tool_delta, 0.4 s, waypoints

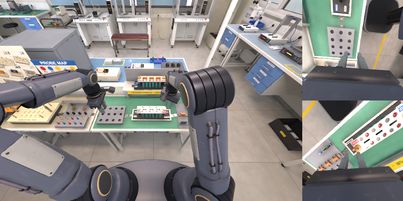R 114 570 436, 0 100 -1, -85 0 53, 25. L -272 512 368, 0 100 0, 0 0 -100, 30. Base. Head 0 50. Camera 698, 0 77 64, 100 0 0

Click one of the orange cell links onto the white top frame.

R483473511500500438500 L500500500 B500500500 E495500
